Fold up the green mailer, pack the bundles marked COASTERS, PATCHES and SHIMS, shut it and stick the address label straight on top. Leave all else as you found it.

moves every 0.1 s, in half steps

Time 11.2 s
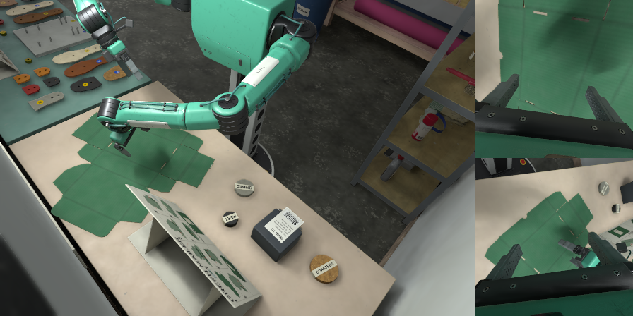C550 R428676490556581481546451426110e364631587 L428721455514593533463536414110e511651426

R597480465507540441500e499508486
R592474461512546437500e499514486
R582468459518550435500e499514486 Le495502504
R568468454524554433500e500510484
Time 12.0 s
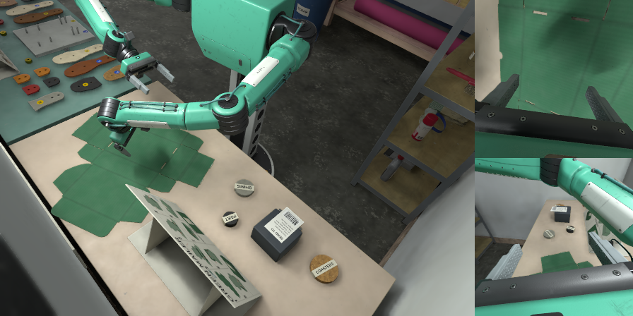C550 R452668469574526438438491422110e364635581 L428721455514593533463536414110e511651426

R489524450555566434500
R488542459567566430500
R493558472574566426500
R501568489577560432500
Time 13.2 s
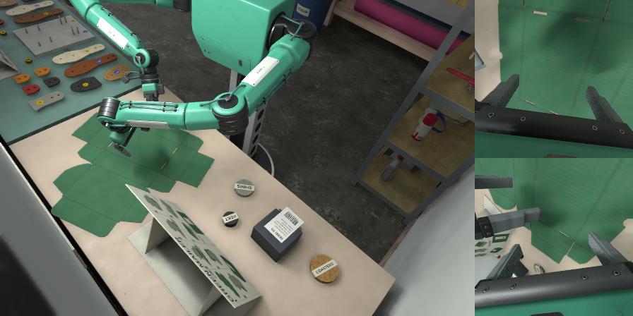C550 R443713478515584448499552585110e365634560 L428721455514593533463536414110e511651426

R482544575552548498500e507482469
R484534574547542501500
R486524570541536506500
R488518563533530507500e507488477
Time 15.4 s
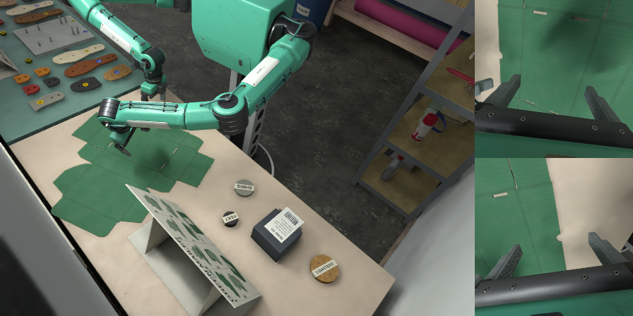C550 R438723502497600492539509592110e367630551 L428722455514593533463536414095e511651426

R501574494500500500460 L496574501500500500460
R501578494500500500460 L493578501500500500460
R500568497500500500470 L493568501500500500460
R502546499e506528488 L498548501498500501460
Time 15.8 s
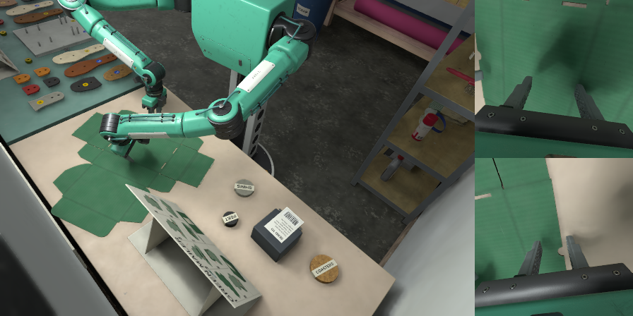C550 R437739501497600492539508592040e368641547 L426738454514593533464536414063e508661431

R503526500e506512488 L504532505500502500460
R503510500e502506496 L508528514503502498460
L509522518503500498475
L508514517504500499500
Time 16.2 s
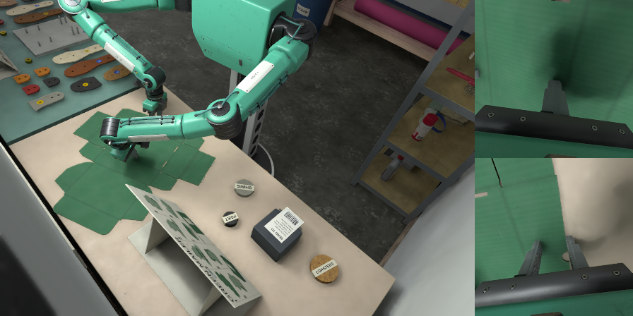C550 R437742501497600493539508592040e369643546 L425741452513594531463534413000e507662432

hold
hold
hold
R497504492 L509512521
R495504487 L510516523
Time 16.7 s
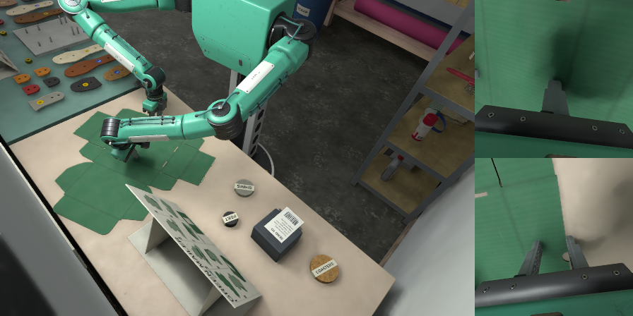C550 R437742501497600493539507592041e369643546 L425741453513594531463534413000e507662432

R492504481
R492504476494500502500
R490500475
R490494475492502503500
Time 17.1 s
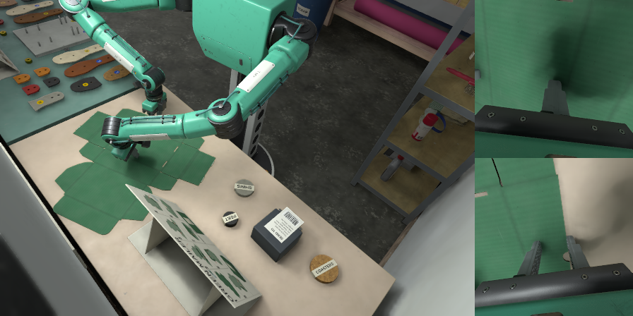C550 R437742501498600494539506592041e369642546 L426741453513594531463533413000e507663432

R490486475
R489478473491500505500
R492474476
R489468473
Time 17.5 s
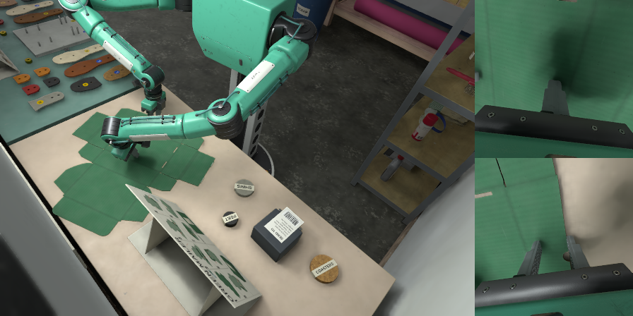C550 R436739499497600494539507592042e369640546 L426741453513594531463534413000e507663432

R489466470491502505500
R487462464488502504500
R485462461487500505500
R490466475487500505500e500476503 L508516514503502498500
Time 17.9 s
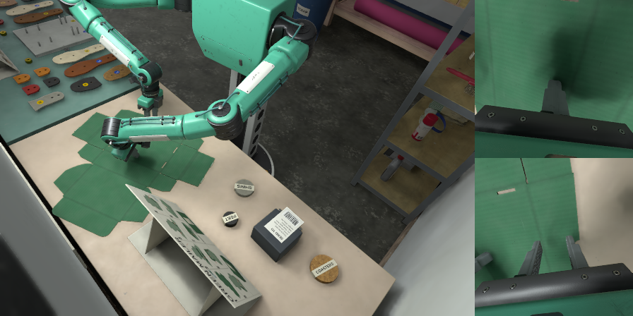C550 R434732493495599489539512591040e368636547 L426741453513594532463535414000e507663432

R490466475485500507500e500480503 Le495506507
R489470470483500508500e498488504
R486476463479500509500e498494504
R485484458476500508500
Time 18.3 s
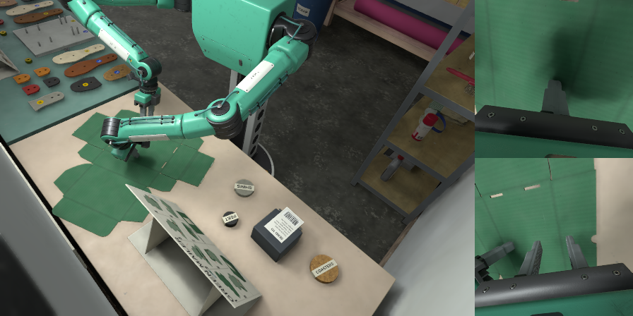C550 R431727488490597478538524589040e368633548 L426741453513594532463535414000e507662432

R484492457479500509500
R484500457481500508500
R484512457485500507500
R485522461491500505500
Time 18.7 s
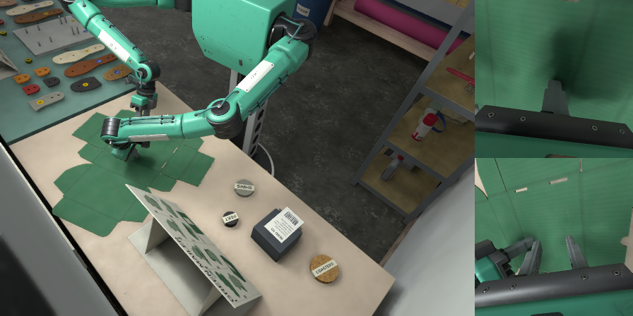C550 R427726477484591463536540584040e368636547 L426741453514594532463535414000e507662432

R488530469
R491526479500500500500
R501486504511500494500 L507512512
R507440532523500490460e497438510 L506510511e498512507
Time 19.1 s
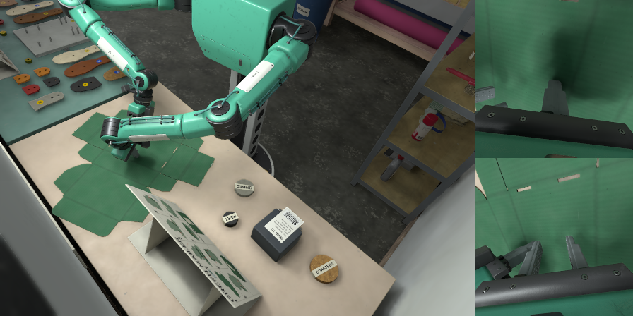C550 R425730473485592465537538585040e369637545 L426741453514594532463535414000e507662432

R499434557525500490500 L505510509
R484454574525500490500
R470478585523500490500
R460492592521500491500
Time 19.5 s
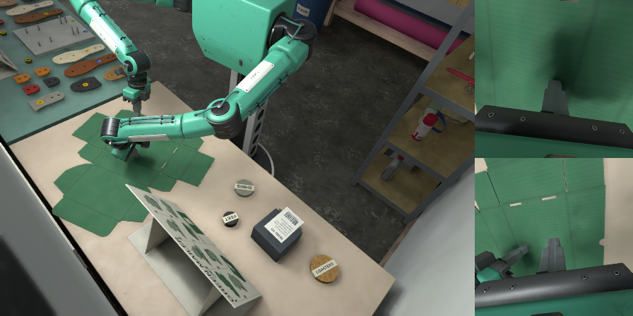C550 R423719485491598480539522590000e366626557 L426741453514594532463535414000e507662432

R458498596521500491500e486506602
R459500590519500492500e490518604
R458508586518500494500
R461522574516500495500e500528581
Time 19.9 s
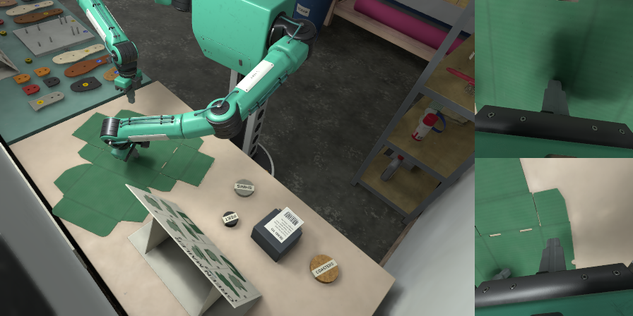C550 R412720508498600495539505592000e364629580 L426741453514594532463535414000e507662432

R465550553510500497500e502540554
R470570533
R483548514
R495518504500500500500
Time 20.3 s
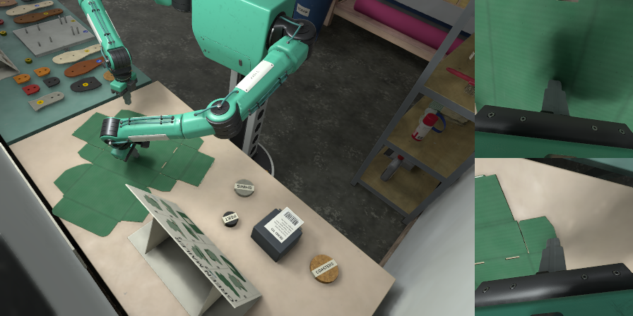C550 R406731516500600500539500592000e364636589 L426741453514594532463535414000e507662432

hold
hold
R543506484497500502540 L505510509
R583514466495500504500
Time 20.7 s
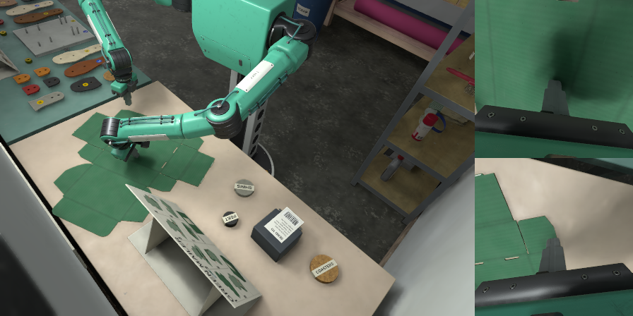C550 R406732516500600499540501592000e364636585 L426741453514594532463535414000e507662432

R600516460492498503500
R598516459492498503500
R597516462492500503500e512532386
R591514464491500502500e523534390
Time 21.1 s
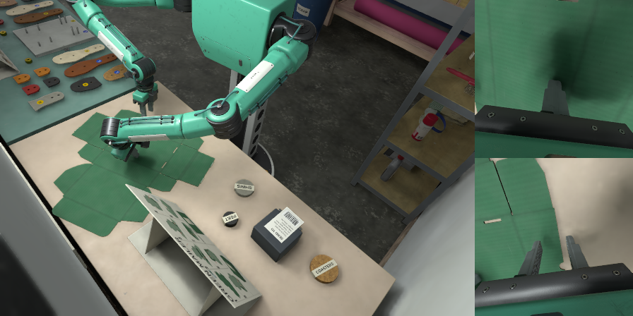C550 R430736505497600494539507592040e365643561 L426741453514594532463535414000e507662432

R557508478
hold
R501500502
hold
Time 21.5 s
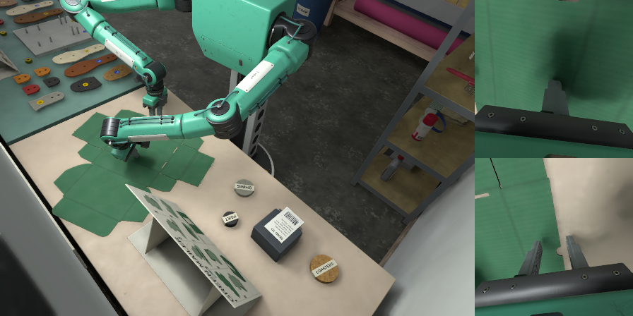C550 R437738503497600492539509592040e367646553 L426741453514594532463535414000e507662432

hold
hold
hold
R500498500
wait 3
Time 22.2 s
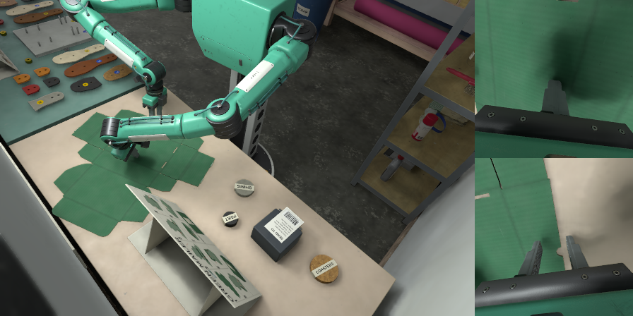C550 R437738502497600492539509592040e367646553 L426741453514594532463535414000e507662432

R499516498
R499530496
R500528497
R502516499
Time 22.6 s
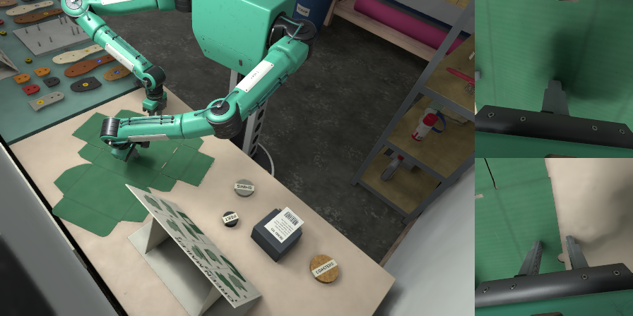C550 R437742502497600492539509592040e368649552 L426741453514594532463535414000e507662432

hold
R501508502
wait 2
R498508494498500501500 L506512511
R496506488497500502500 L507514512503498500500
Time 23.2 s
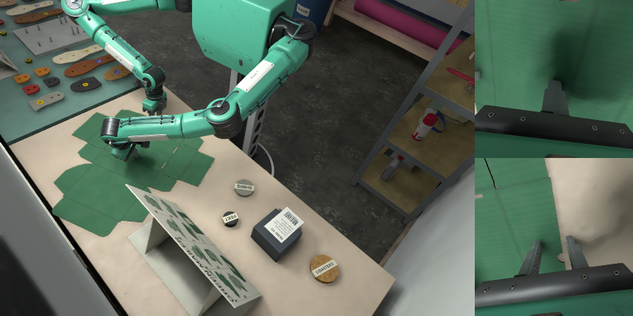C550 R437742502497600493539508592040e368649552 L426741453514594532463535414000e507662432

R492506481 L507514515
R489506473492500503500 L508516517
R492502476
R494496482
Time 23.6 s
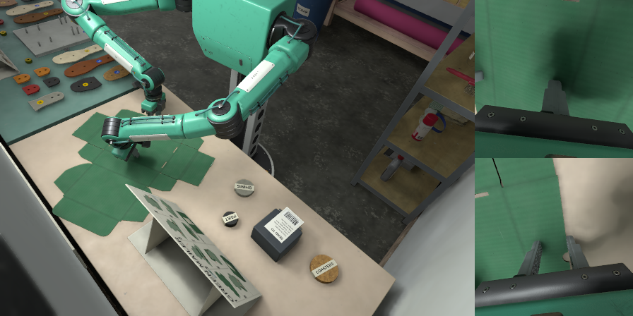C550 R436742500497600493538508592041e368649551 L426741454513594532464535413000e507662432

R494488482
R494480482
R491474479
R492472476492500503500
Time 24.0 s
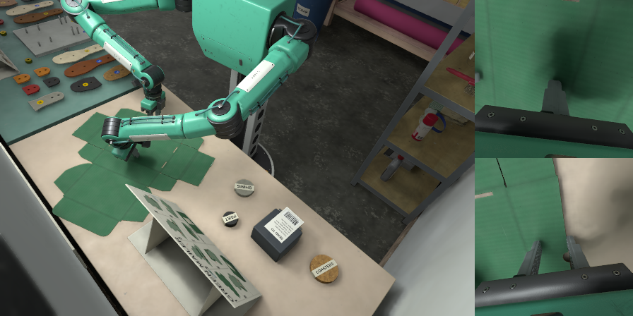C550 R436739500497600493538508592042e368647552 L426741454513594532464534413000e507662432

R493480478
R494490482
hold
hold
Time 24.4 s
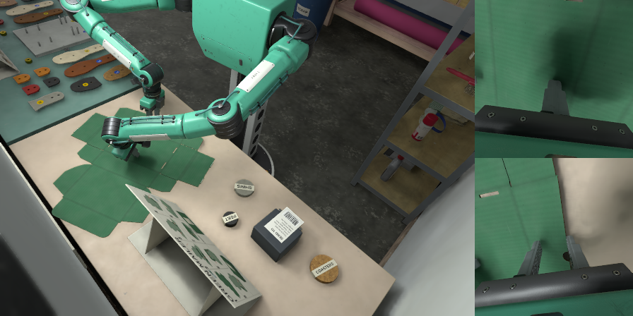C550 R435737498497600492538509592041e367646552 L426741454513594532464535413000e507662432

R492482481
R489468473492502503500
R486462465488502504500e500472497
R484466460485500507500e497476500
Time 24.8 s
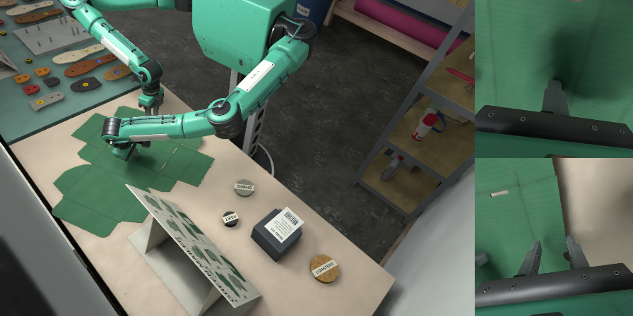C550 R435732496496599490539511592041e367642552 L426741454513594532464535413000e507662432

R481470454481500508500e500484500
R481476454479500509500e498494504
R486476460477500510500e500500503
R486480460475500510500e500502503
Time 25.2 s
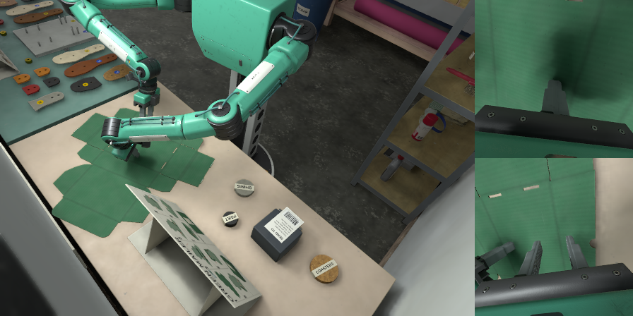C550 R430726487490597477537526589040e367640552 L426741454513594533464535414000e507662431

R485490458476500508500
R484500457481500508500
R484512457485500507500
R484520460491500505500
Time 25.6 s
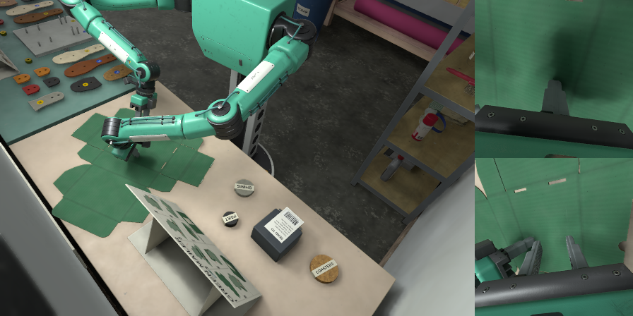C550 R427726479485592464536539585040e367642551 L426741454513594533464535414000e507662431

R488530469
R493528478500500500500
R501486504512500496500 L506512511
R506440533523500490460e493442511 L505510509
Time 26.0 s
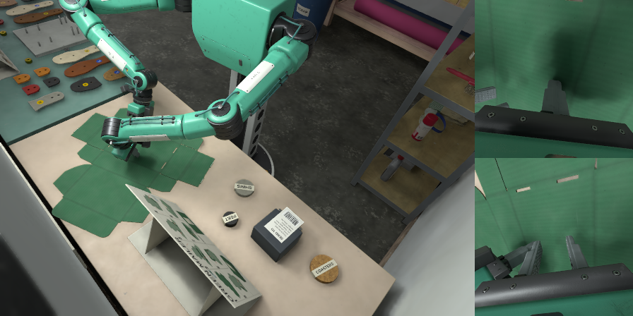C550 R425731473484592463535540584040e368643549 L426741454513594533464535414000e507662431

R499434557525500490500
R484456574524500492500
R469478583523500490500
R460492592521500491500
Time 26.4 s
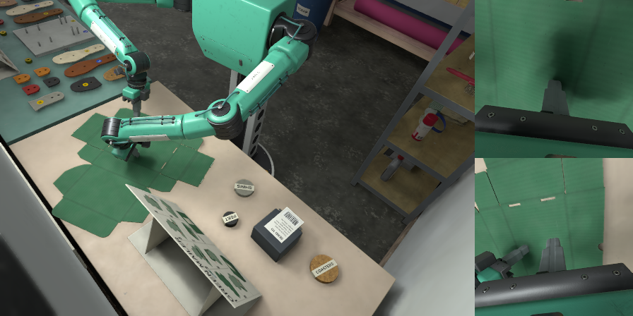C550 R421719488493598481538520590000e365633561 L426741454513594533464535414000e507662432

R457498595519500492500
R457500592519500492500
R458508586519500492500e501496586
R461522574516500495500e503502569
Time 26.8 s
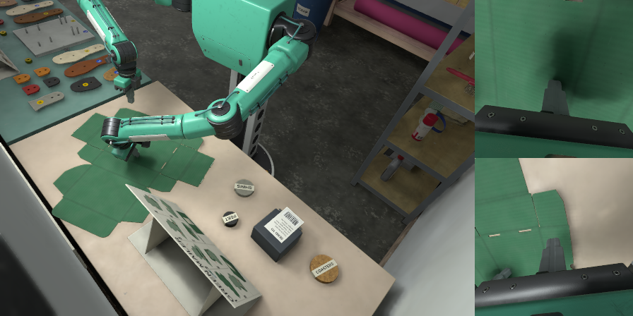C550 R412720508499600495538505592000e364632582 L426741454514594533464535414000e507662432

R465550553510500497500e503516543 L506510508
R471570531e500522516
R483550514
R495516504
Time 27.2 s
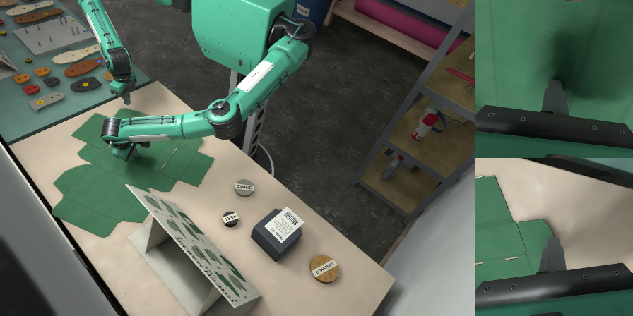C550 R405731516500600500539500592000e365636589 L426741454513594533464535414000e507662431

hold
hold
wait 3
R504496499
hold
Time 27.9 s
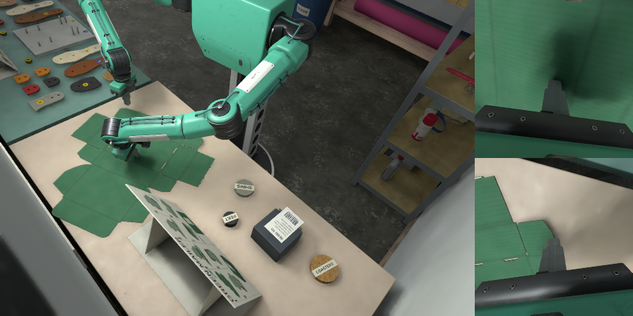C550 R405732516500600500538500592000e365636589 L426741454513594533464535414000e507662431

R502498499
hold
hold
R537504486491500505540
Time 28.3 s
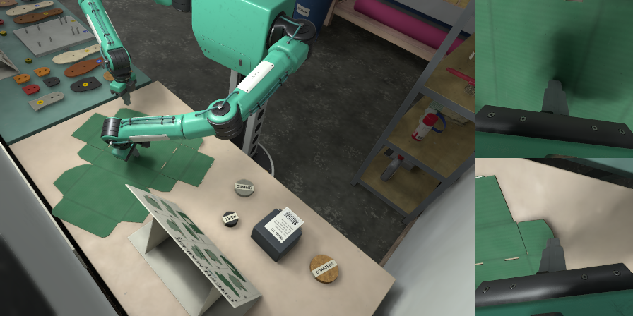C550 R405731516500600500538500592000e365636589 L426741454513594533464535414000e507662431

R572508472479500509500
R587510465475500510500
R587510462473500511500
R583510466475500510500
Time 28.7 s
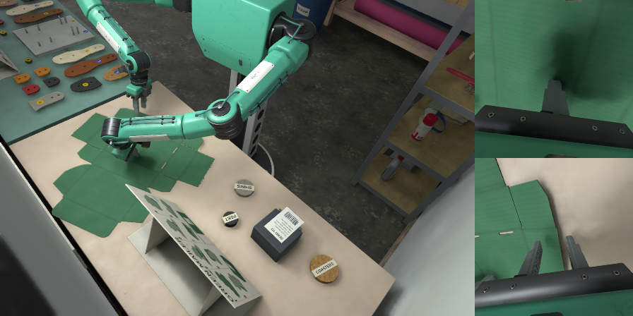C550 R422734508492598483538519591040e364642576 L426741454513594533464535414000e507662431

R578510467476500508500e510548419
R560512473481500508500e513542429
R544516481487500505500
R527518489
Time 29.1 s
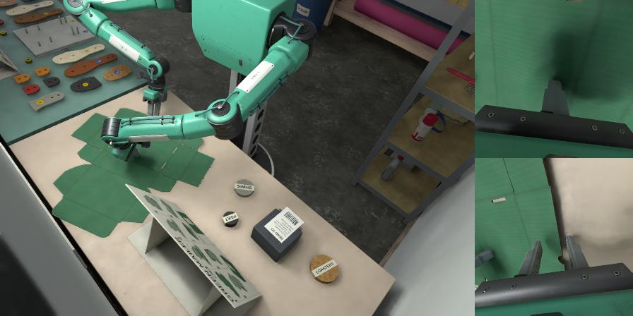C550 R435737502487594469536533587040e366652561 L426741454513593533464536414000e507662432

R512518493
R500512490
R495504484
R495498484
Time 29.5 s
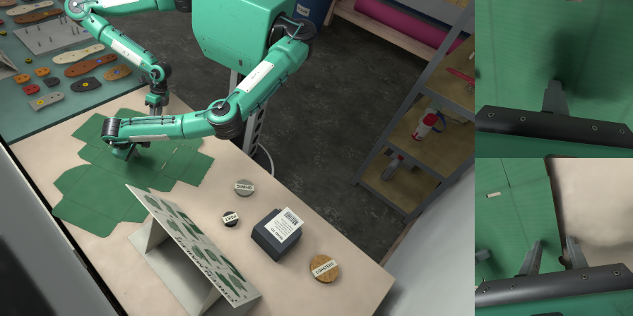C550 R436740500487594469536534587040e367654558 L426741454513594533464535414000e507662432

R495496487
R497490490
R496480488
R493472485
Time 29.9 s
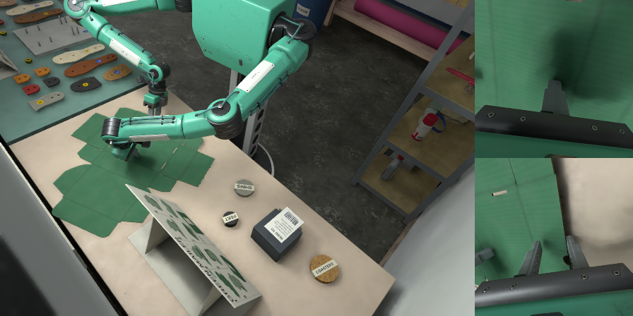C550 R435738498487594469536533587040e367652557 L426741454513594533464535414000e507662432

R492468481
R490466475
R487466470
R485466461e497468490
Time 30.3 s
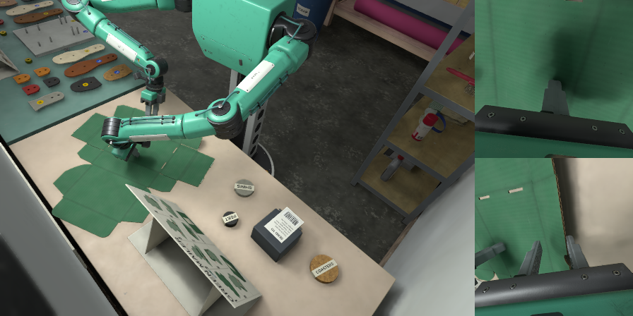C550 R434731494488595470536533587041e366647557 L426741454513594533464535414000e507662432

R482470458497500502500e499472488
R481478454495500504500e499480488
R480486452494500502500e503484485
R482492451492500503500e502492486
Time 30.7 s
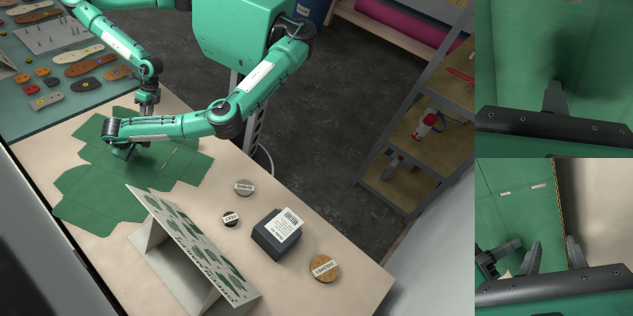C550 R430726485487594468536535587040e367642554 L426741454513594533464535414000e507662432

R481500449488500504500e505502486
R482512451488500504500e505512486
R484520457491500505500
R486530463
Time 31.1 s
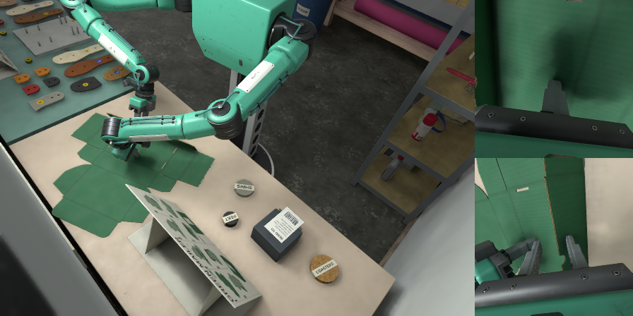C550 R426728476484591462535541584040e367644551 L426741454513594533464535414000e507662432

R490530475500500500500
R500488503512500496500
R503446530522500493460
R495440552524500492500
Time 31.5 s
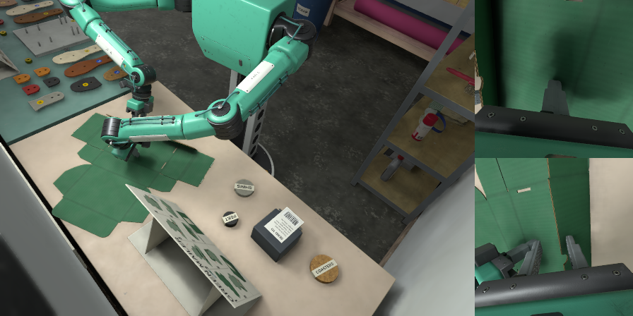C550 R425725476487594470536533587031e367640551 L426741454513593533464536414000e507662432

R483456569523500490500
R468478586523500490500e485470575 Le495510507
R460492592521500491500
R457496595519500492500
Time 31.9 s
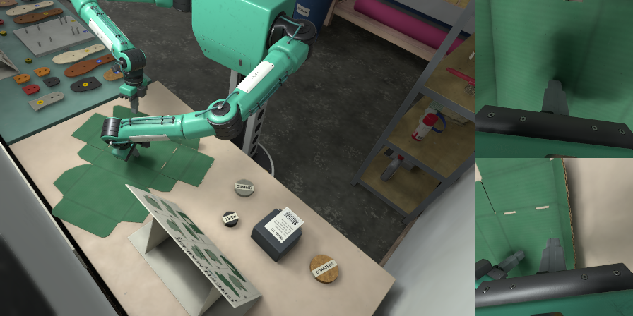C550 R419719493494599485538516591000e364634567 L426741454513593533464536414000e507662432

R457500592521500494500
R460508585518500494500
R461522574515500493500
R465550553510500497500e503512543
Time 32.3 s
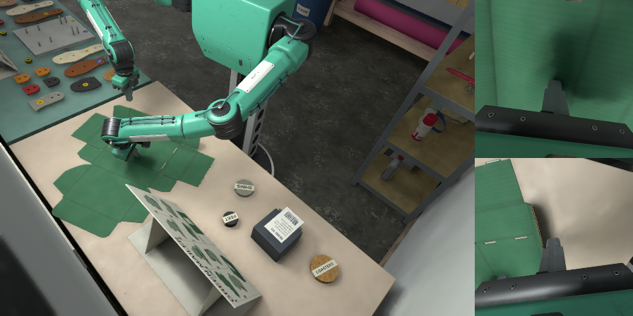C550 R409722511500600498538502592000e364634587 L426741454513594533464535414000e507662432

R471568531
R483550514503500500500
hold
hold
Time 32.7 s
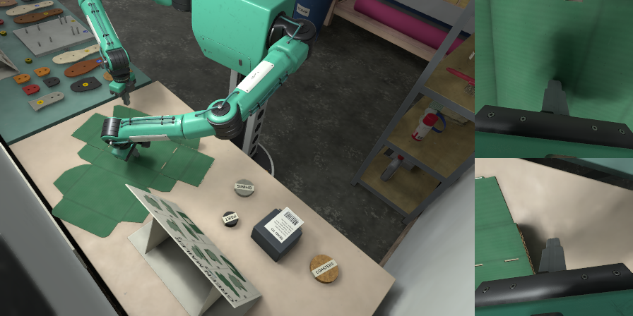C550 R405732516500600500538500592000e365637589 L426741454513593533464536414000e507662431

hold
R484504477
R470508455
R467506445
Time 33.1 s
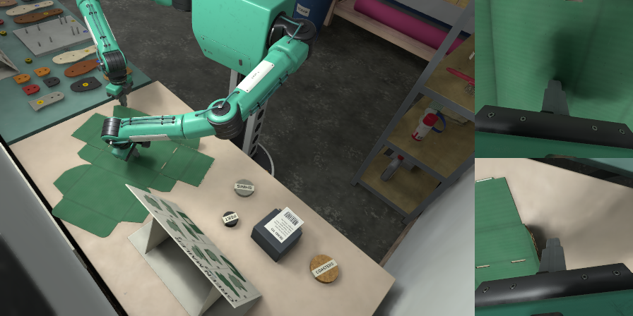C550 R401733511500600500538500592000e364637586 L426741454513594533464535414000e507662432

R471500444
R480500439e497492444
R489504435
R509506437
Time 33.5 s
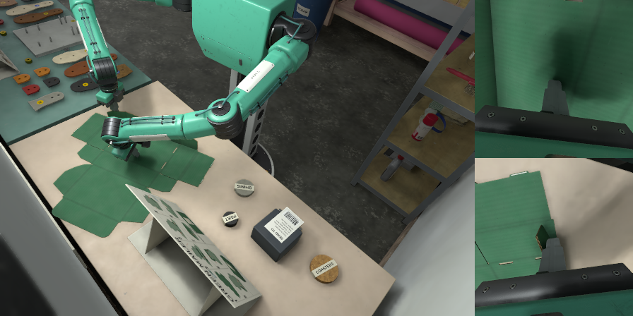C550 R397732498500600500538500592000e364636575 L426741454513594533464535414000e507662432

R524504440
R544506440
R564508439
R574508452
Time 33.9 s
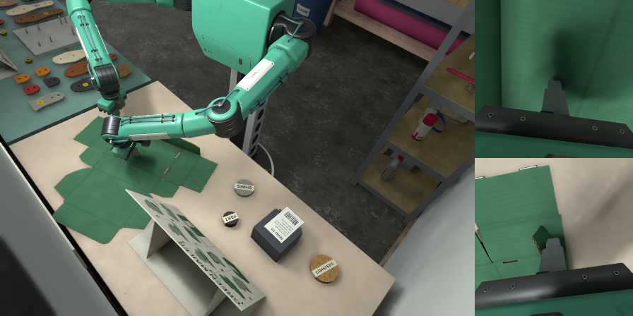C550 R401732489499600502539498592000e365637562 L427740453514594532464535413000e507662431

R575508472e509508453
R575508489
R574506500
R560510519
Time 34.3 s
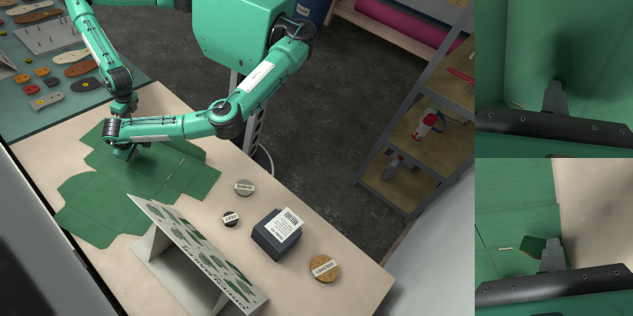C550 R415731485499600499539501592000e366637555 L427741453515593533464536414000e508662431

R546516533 L497510512
R529520528
R511514507502502499500
R476504473502510499500
